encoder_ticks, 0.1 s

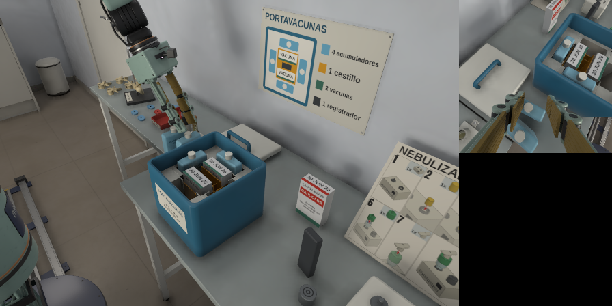R joints -1 31 129 109 -25 -48, 670 -122 218, 19 -40 -90, -90 -44 1, 49. Torso joints 165. Camera 251 -875 712, 50 63 -59, 77 -63 -2
2033,2400,3515,3289,1759,1499,49,165

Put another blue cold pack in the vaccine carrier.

2026,2414,3516,3244,1774,1531,49,165
